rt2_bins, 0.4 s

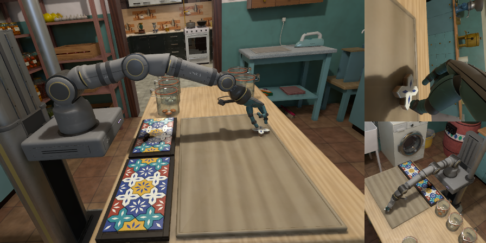R 754 8 830, 26 -42 -87, 86 51 1, 22, tips 13 15 105, 13 63 105, 5 36 62. Base. Camera 491 -727 1223, -4 90 -44, 100 1 -8

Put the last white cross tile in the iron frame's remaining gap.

0 128 127 113 128 128 126 183 128 128 128 128 128 128 128 128 128 128 128 128
